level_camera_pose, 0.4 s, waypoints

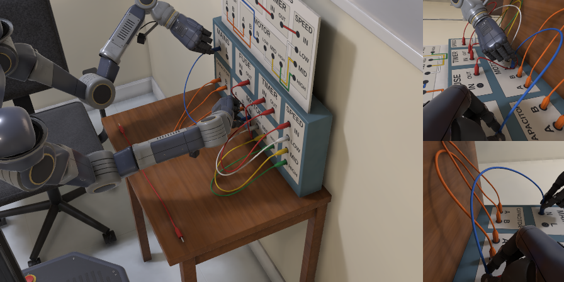R 44 1046 1198, 64 64 43, -42 -17 89, 0, tips 17 37 124, 17 53 126, 6 43 67, -10 40 59, -21 40 53. L -37 923 1382, 69 65 31, -41 0 91, 0, tips 16 -37 124, 16 -54 126, 7 -44 66, -9 -41 58, -21 -40 53. Base. Camera 1120, -2 69 73, 100 3 0
R511762549564564543458483589000t500500500i500500500m500500500r500500500l500500500 L491731596569565531459500591000t500500500i500500500m500500500r500500500l500500500 B500500500

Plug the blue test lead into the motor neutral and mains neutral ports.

R514761550565564542459483589000t499520492i503479491m500501497r499502497l500500499 L492731597570564532458500591000t501480492i504520491m500499497r500500499l500498498
